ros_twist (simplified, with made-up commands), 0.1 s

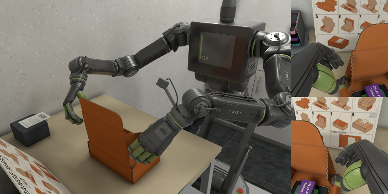R 659 -218 967, -7 67 -74, 99 0 -10, 27, tips 15 28 123, 21 69 125, 4 72 125, -12 72 122, -27 75 109. L 651 44 966, 0 -65 -76, -99 -11 9, 26, tips 15 -28 123, 21 -69 125, 4 -71 125, -13 -73 121, -27 -74 109. Base. Camera 1034 438 1402, -66 -61 -44, -67 74 -2

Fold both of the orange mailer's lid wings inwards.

right_twist: {linear: {x: -0.010, y: 0.090, z: 0.000}, angular: {x: 0.16, y: -0.01, z: 0.11}}
right_gripper: {position: 0.038}
right_thumb: {thumb_x: 0.003, thumb_y: -0.022, thumb_z: -0.001}
right_index: {index_x: 0.000, index_y: 0.000, index_z: 0.000}
right_middle: {middle_x: 0.000, middle_y: 0.000, middle_z: 0.000}
right_ring: {ring_x: 0.000, ring_y: 0.000, ring_z: 0.000}
right_little: {little_x: 0.000, little_y: 0.000, little_z: 0.000}
left_twist: {linear: {x: 0.000, y: -0.103, z: -0.003}, angular: {x: -0.16, y: -0.02, z: -0.15}}
left_gripper: {position: 0.038}
left_thumb: {thumb_x: 0.002, thumb_y: 0.021, thumb_z: 0.002}
left_index: {index_x: 0.000, index_y: 0.000, index_z: 0.000}
left_middle: {middle_x: 0.000, middle_y: 0.000, middle_z: 0.000}
left_ring: {ring_x: 0.000, ring_y: 0.000, ring_z: 0.000}
left_little: {little_x: 0.000, little_y: 0.000, little_z: 0.000}
cmd_vel: {linear: {x: 0.000, y: 0.000}, angular: {z: 0.00}}
